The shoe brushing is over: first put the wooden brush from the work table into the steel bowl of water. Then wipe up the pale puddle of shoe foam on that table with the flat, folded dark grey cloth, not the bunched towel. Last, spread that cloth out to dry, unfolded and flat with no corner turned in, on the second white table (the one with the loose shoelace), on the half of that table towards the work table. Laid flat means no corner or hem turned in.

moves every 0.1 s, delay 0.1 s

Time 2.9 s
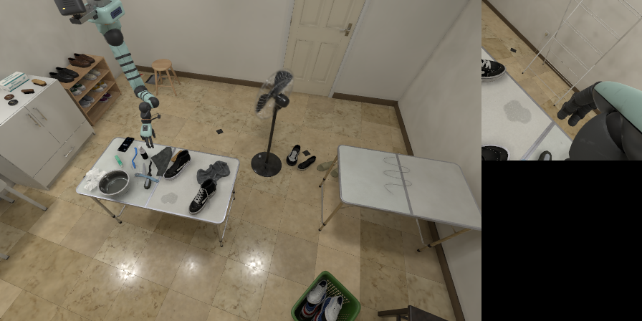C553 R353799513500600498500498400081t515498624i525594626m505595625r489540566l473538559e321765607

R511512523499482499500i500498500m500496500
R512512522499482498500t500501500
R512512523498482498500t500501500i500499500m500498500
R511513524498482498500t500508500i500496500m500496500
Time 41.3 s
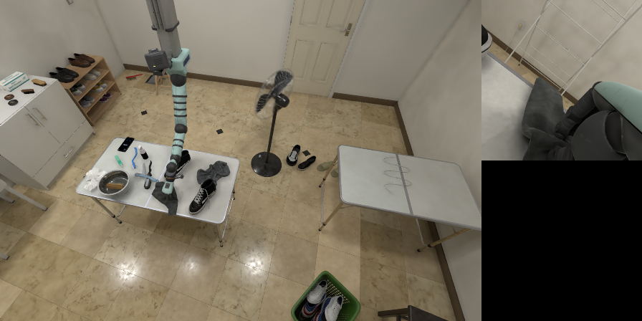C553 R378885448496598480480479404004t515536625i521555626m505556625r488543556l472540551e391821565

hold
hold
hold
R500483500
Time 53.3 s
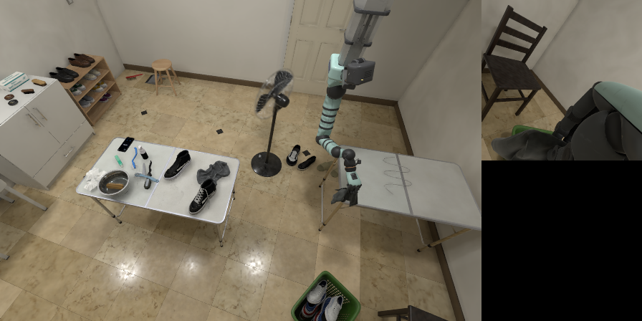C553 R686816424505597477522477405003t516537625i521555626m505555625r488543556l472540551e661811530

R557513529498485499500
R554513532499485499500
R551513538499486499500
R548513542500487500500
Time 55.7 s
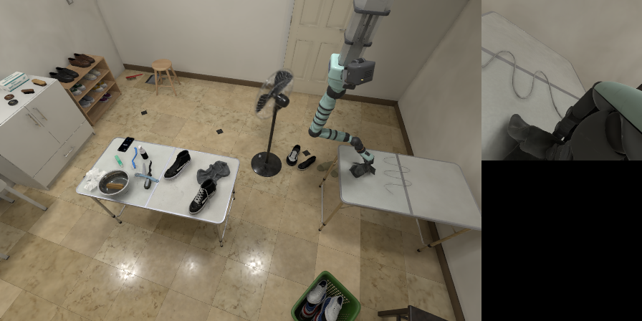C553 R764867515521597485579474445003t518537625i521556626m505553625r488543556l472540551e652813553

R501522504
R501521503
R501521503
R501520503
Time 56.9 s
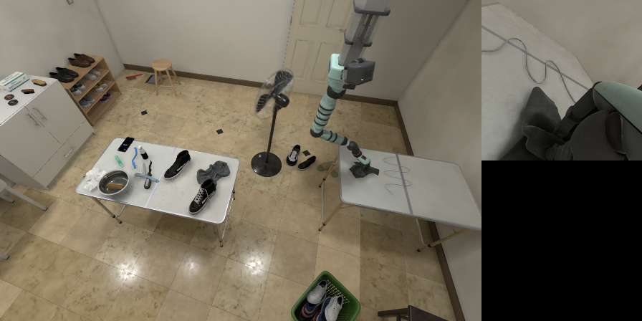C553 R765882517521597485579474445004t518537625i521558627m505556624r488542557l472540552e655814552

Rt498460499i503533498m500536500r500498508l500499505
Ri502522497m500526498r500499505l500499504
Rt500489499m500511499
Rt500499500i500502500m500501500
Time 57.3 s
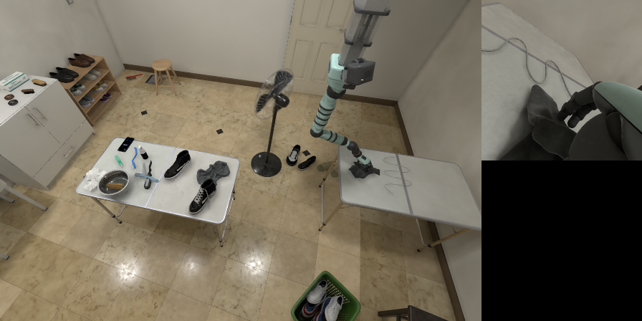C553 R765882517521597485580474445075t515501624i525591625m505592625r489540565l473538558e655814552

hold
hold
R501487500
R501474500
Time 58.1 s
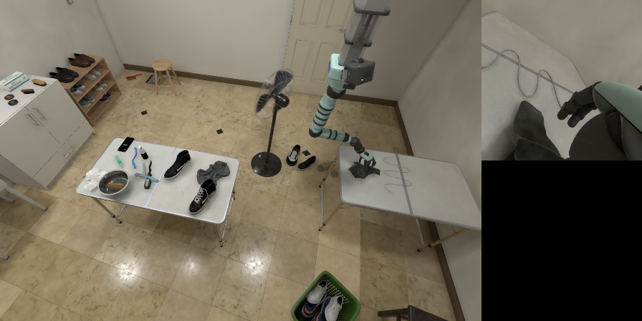C553 R765868517521597485579474445078t515500624i525593625m505593625r489540566l473537560e652813552

R482475505501495503500
R469478508503490506500
R461480509504488507500
R461481510503488506500
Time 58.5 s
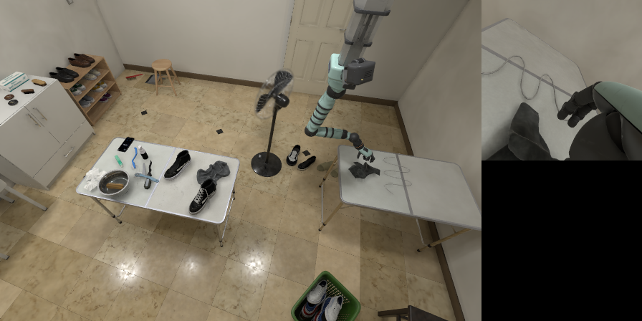C553 R755857519517598490586480453078t515500624i525593625m505593625r489540566l473537560e644812554

R467484509503489505500
R474487507503491505500
R478489506502493504500
R482492505502495503500
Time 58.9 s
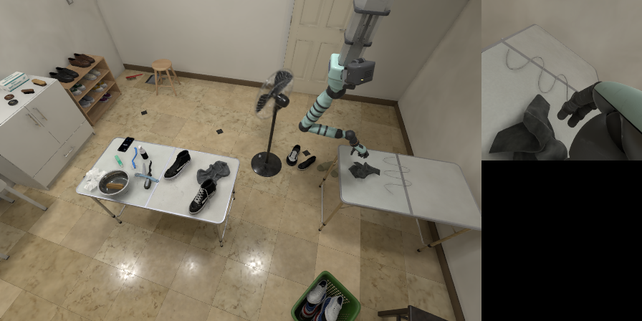C553 R741850523510599495593489466078t515500624i525593625m505593625r489540566l473537560e633809563

R490497503502497502500
hold
hold
hold
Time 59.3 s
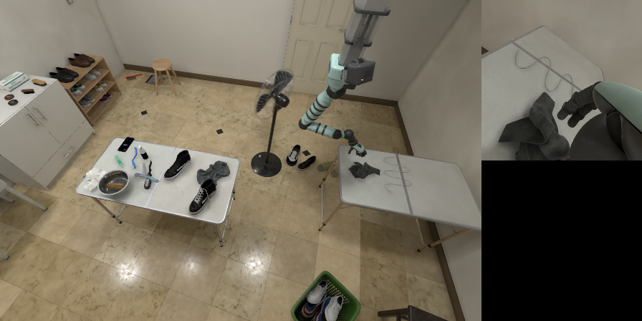C553 R737849524508600497595491469078t515500624i525593625m505593625r489540566l473537560e634809568

R511516503499496497500t500503500i500496500m500497500
R521533507499492495500t500507500i499493500m500493500
R525539508499490494500t500510500i499490500m500491500
R525538508499490494500t500511500i499490500m500490500
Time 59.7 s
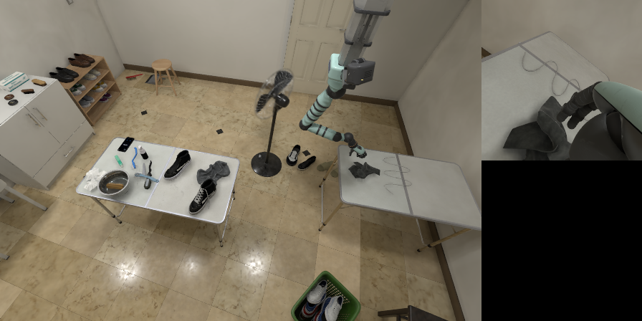C553 R743858526513599497596487477068t515505624i524588625m505588625r489540566l473537560e635809567

R523537508499490494500t500511500i499489500m500489500
R521536507499490494500t500510500i500495500m500489500
R515531504499494495500t500503500i500495500m500495500
R509524502t500502500i500496500m500497500
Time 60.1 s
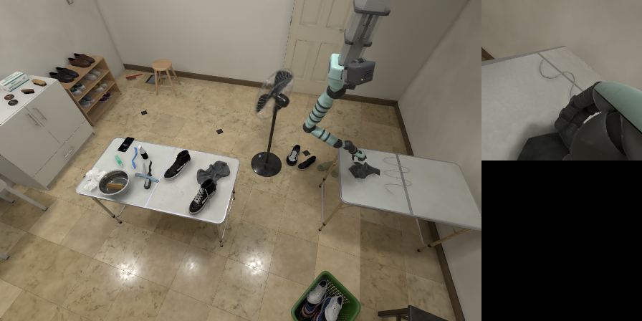C553 R752872529520598498597480490045t515517624i523577625m505577625r489540566l473537560e642811562

R505521501i500499500
R505519500t500510498i500496499m500494498r500500499l500501498
R504519499t499502500i500499500m500499500r500500501l500501500
R503517500t500504500i500497500m500498500r500499500
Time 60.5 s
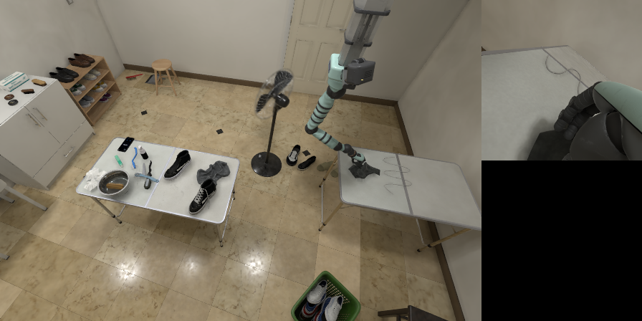C553 R756883530523597498597477492034t515523624i523573625m505571624r489540565l473538559e646812559

R502510500t500497501i500501501m500502501r500500501l500500501
Ri500501500
hold
R500501500
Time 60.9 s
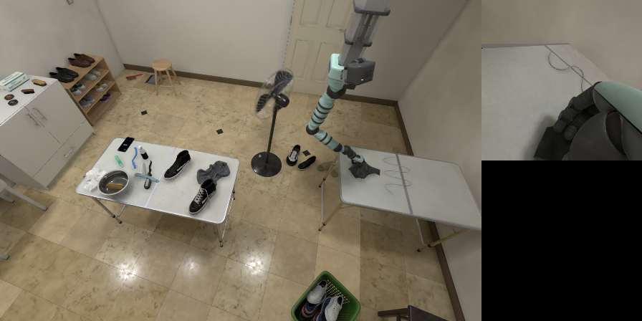C553 R756887529523597498597477492036t515522624i523573625m505572625r489540566l473538559e648813558

Rt500501500i500498500m500498500
Rt500504500i500496500m500495500
R500502500i500496500
R500503500t500504500i500496500m500495500
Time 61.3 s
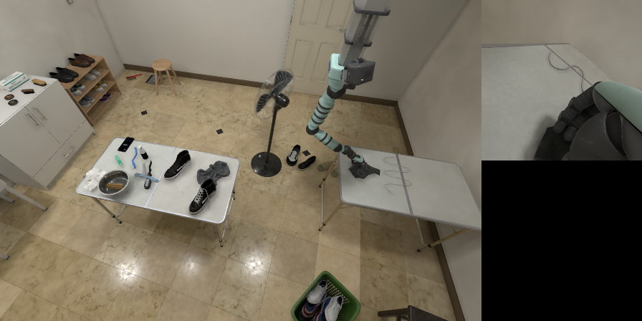C553 R756887529522597498597477492031t515524624i523570625m505569625r489540566l473538560e648813558

R500503500t500504500i500496500m500495500
Ri500496500m500495500
Rt500503500i500496500m500495500
Rt500503500i500496500m500495500
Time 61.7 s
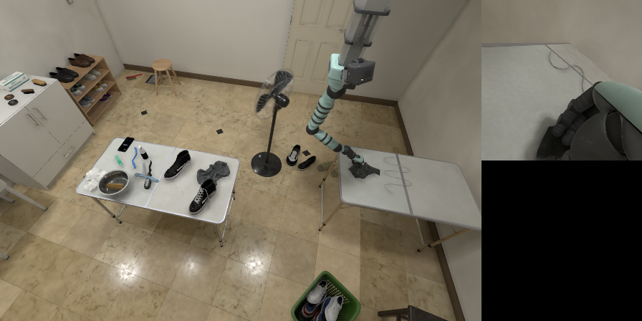C553 R756887529522597498597478492021t515528624i522566625m505563625r489540566l473538559e648813558

Rt500503500i500496500m500495500
Rt500503500i500495500m500495500
Rt500503500i500495500m500495500
Rt500503500i500495500m500495500
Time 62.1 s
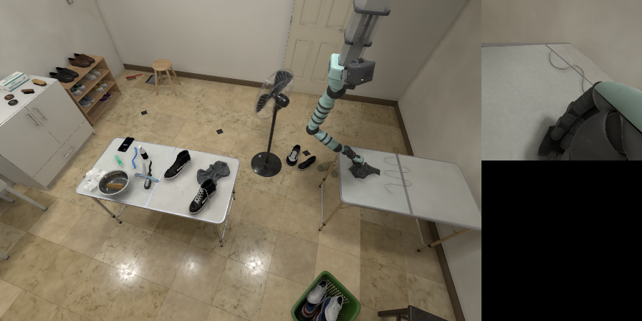C553 R756887529522597498597478492012t515532624i522560625m505557626r489540566l473538559e648813558

Rt500503501i500495500m500494500
Rt500503501i500495500m500494500
Rt500504500i500495500m500494499
Rt500506500i499495500m500495500
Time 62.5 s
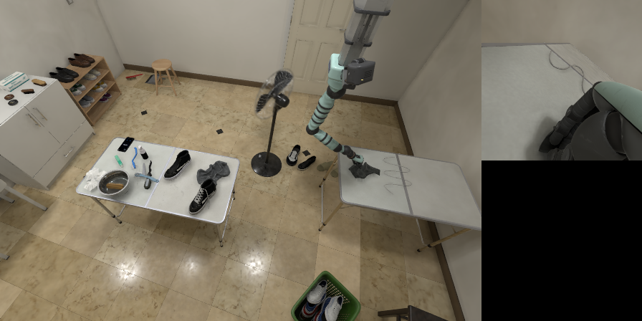C553 R756887529523597498597477492002t515536625i521554626m505550626r489540566l473538559e648813558

Rt500506500i499494500
Rt500506500i500495499
R499495501t500508500
R497486502t500508499
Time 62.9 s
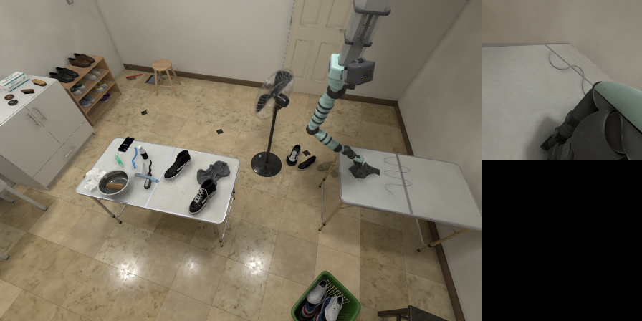C553 R756887529523597498597477492000t515539626i521549625m505549627r489540566l473538560e648813558

R497480503t500510497i500495498m500495497r500500499
R497479502t501517493i499491496m500492495r500500497l500500498
R497479502t502522491i499487495m500490494
R496480503m500491495r500500497l500500497
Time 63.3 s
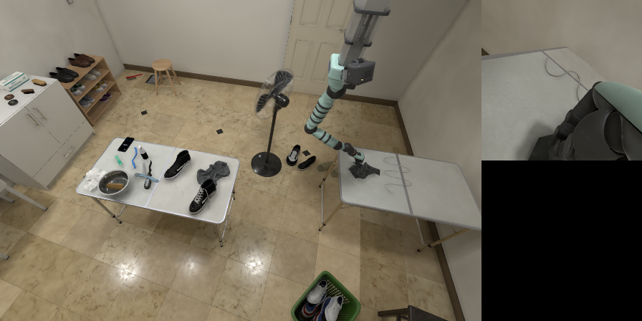C553 R755879530523597498597477492000t515542625i521550625m505547625r489540564l473538558e644812560

R498486502r500500497
R500494500t501501499i500499499m500504500r500500497l500500498
R500499500i500501500r500501498
Rr500500502l500500501
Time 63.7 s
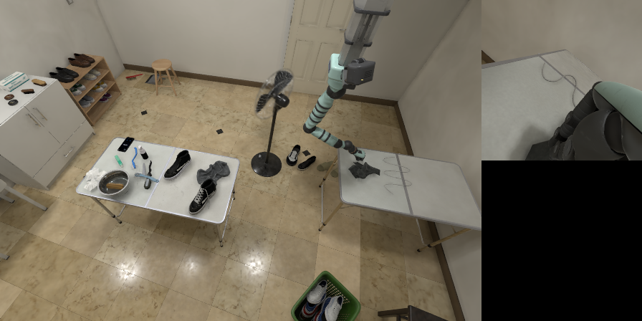C553 R754874531523597498597477492000t515540625i521549625m505548625r489540561l473538556e642812561

Rr500500504l500500502
Rt501505499i500501500l500500503
Rr500500502
hold
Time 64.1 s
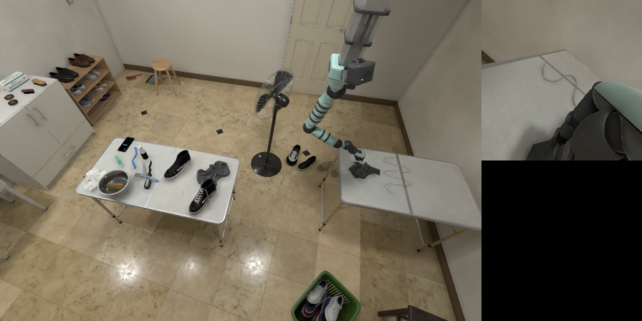C553 R754874531523597498597477492000t514539625i521549625m505550625r489540564l473538558e642812561

Rt501504499i500502500
Rr500500501
hold
hold
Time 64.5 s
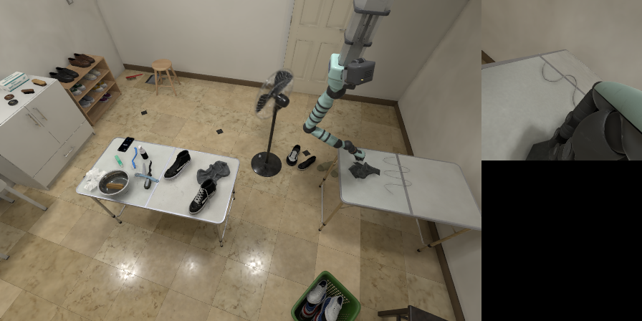C553 R754874531523597498597477492000t514539625i521549625m505550625r489540565l473538559e642812561

hold
Ri500502500
Rt500504499
hold
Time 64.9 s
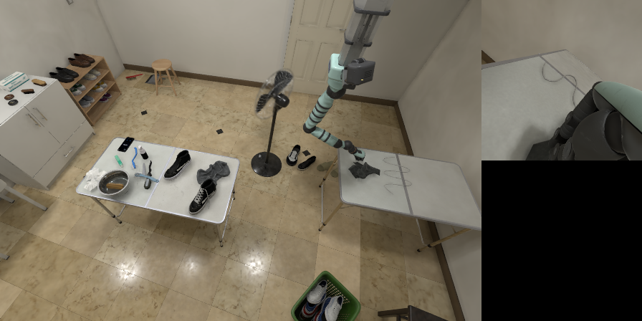C553 R754874531523597498597477492000t514539625i521549625m505550625r489540566l473538559e642812561

hold
Rt501503499i500503500l500500501
hold
hold
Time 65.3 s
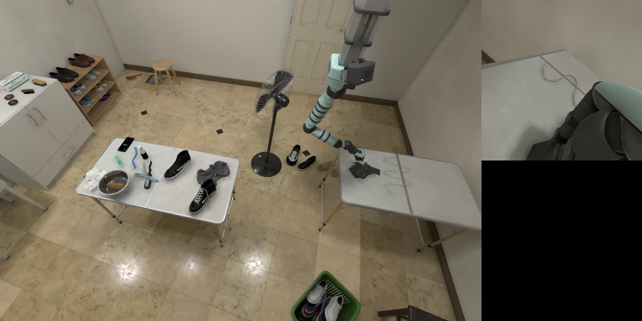C553 R754874531523597498597477492000t514539625i521549625m505550625r489540566l473538559e642812561

Rt501504499i500502500
hold
hold
hold
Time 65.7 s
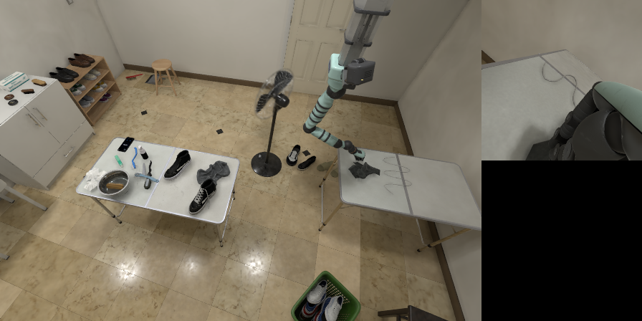C553 R754874531523597498597477492000t514539625i521549625m505550625r489540566l473538560e642812561

hold
Rl500500499
hold
hold
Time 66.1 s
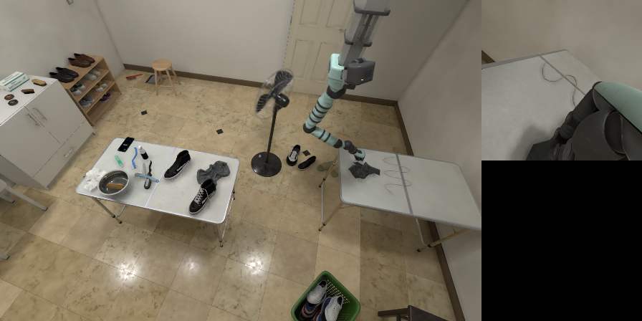C553 R754874531523597498597477492000t514539625i521549625m505550625r489540566l473538559e642812561

Ri500503500
hold
hold
hold
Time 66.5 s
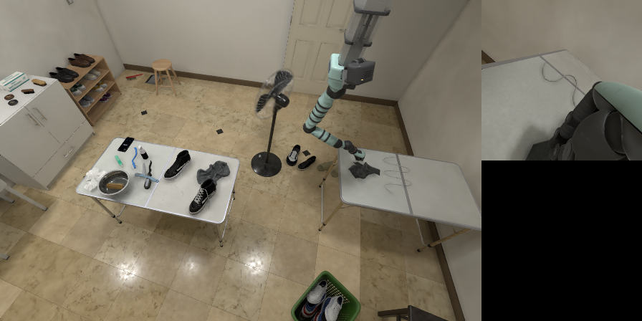C553 R754874531523597498597477492000t514539625i521549625m505550625r489540566l473538559e642812561

hold
hold
hold
hold
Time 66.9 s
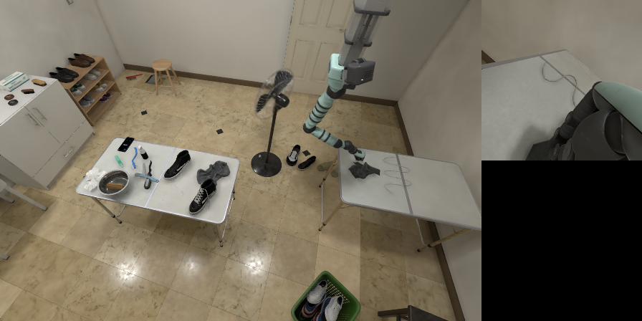C553 R754874531523597498597477492000t514539625i521549625m505550625r489540566l473538559e642812561

hold
R502502499501507501500t500502499i501507502m500501500
R504504498501514503500t500495499i501510501m500508500l500500501
R504504499501516503500t500487499i502517500m500513500
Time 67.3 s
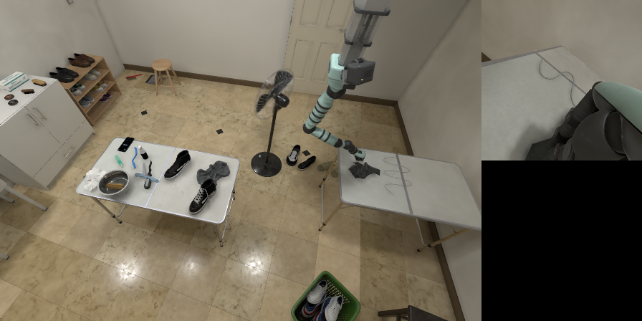C553 R754874531522598498597478487000t514540625i521550626m505550625r489540566l473538559e642812560

R504503498501517502500t500484500i502516499m500517500
R503504498501517503500t501488500
R503504498501517503500t501495500m500506500
R504504498501517503500i500501500
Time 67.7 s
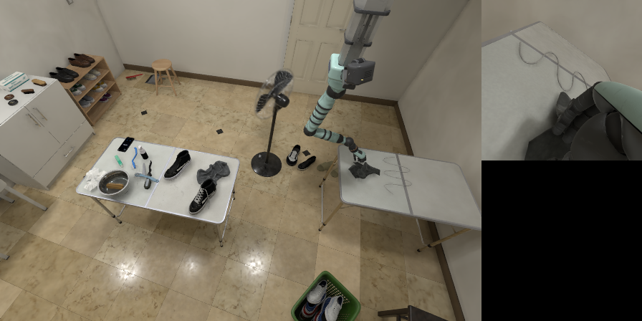C553 R756876530516599495590483460029t514525624i522569626m505568625r489540566l473538560e642812554

R504504498501516503500
R505504498501516503500i500499500
R504504498501516503500
R503506498501517503500
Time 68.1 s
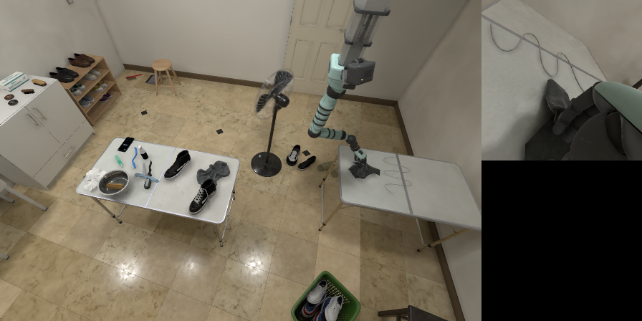C553 R757878529510599494578488439030t515524624i522569626m505569625r489540566l473538560e650813551

R503508498501516503500
R502511499501510502500
R501514499
R499518499
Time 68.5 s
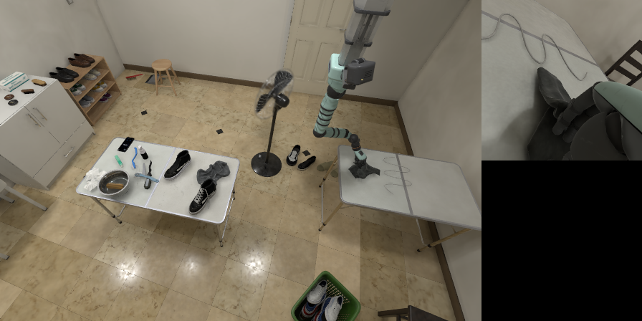C553 R758882528506600494565491425030t515524624i522569626m505569625r489540566l473538560e660814552

R500518500
R501511500
R500504500
R499503501500500501500t501501500
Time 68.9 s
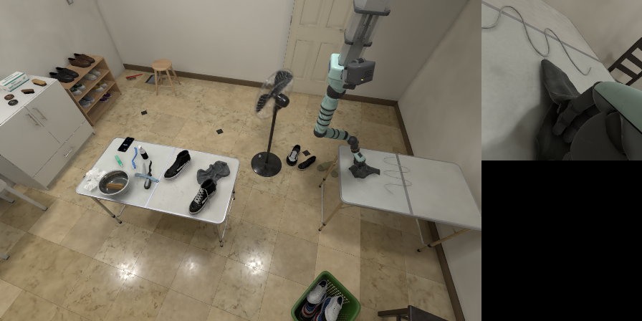C553 R758888528506600494565491425030t514524624i522569626m505568625r489540566l473538560e662814552

Rm500501501
hold
R499503500
Ri500498500m500500501
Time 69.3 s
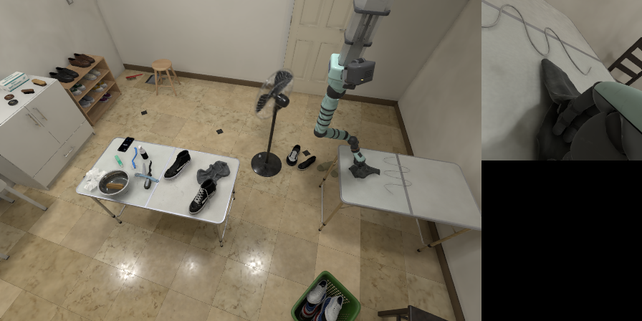C553 R758888528506600493565491425029t515525624i522569626m505569625r489540566l473538560e662814552

Rt500504500i499494499m500496500
hold
Rt500504500i499495500m500496500
Rt500504500i500496500m500496500
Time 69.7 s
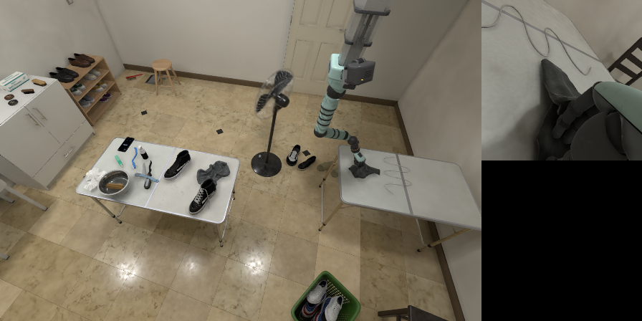C553 R758888528506600493565491425022t515528624i522563625m505566625r489540566l473538560e662814552

Rt500504500i500496500m500496500
Rt500504500i500495500m500496500
Rt500504500i500496500m500496500
R498503501t500504500i500495500m500495500
